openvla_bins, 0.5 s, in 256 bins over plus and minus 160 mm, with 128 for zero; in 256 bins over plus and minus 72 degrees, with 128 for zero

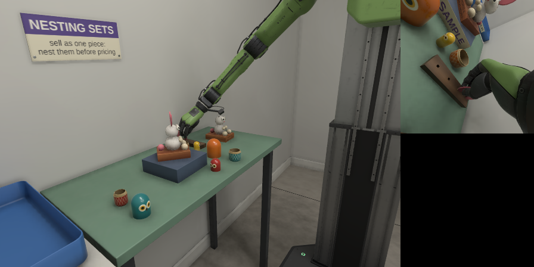R -69 5 1110, -35 75 57, -63 26 -73, 0, tips 15 41 124, 24 55 125, 6 55 125, -10 41 64. Base. Camera 376, -5 -95 -29

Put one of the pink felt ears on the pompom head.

128 100 120 133 133 122 0 128 128 128 128 126 127 128 126 128 128 128 124 128 128 128
